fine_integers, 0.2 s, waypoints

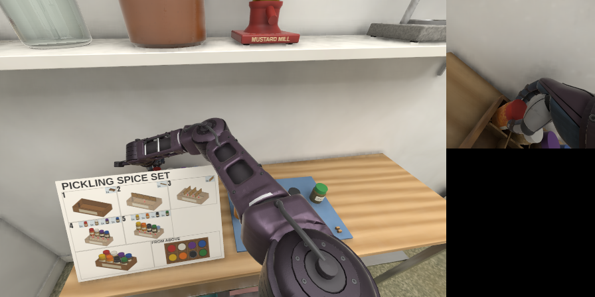R 640 -268 94, -1 -1 -100, 72 -70 0, 35, tips 13 14 104, 20 61 105, 5 62 105, -8 36 47, -18 35 43. Base. Head -50 38. Camera 107 -69 605, 50 -60 -62, -76 -64 0
64015,-26767,9418,28864,12182,-237,3509,1257,1387,10418,1987,6089,10519,462,6222,10510,-816,3553,4718,-1839,3508,4263,0,0,0,-8710,6683

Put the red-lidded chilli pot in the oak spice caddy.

64055,-26778,8220,28858,12174,-236,2038,1328,3182,10030,1892,5278,10350,455,5389,10243,-831,3522,4748,-1815,3510,4258,17,0,4,-8702,6685
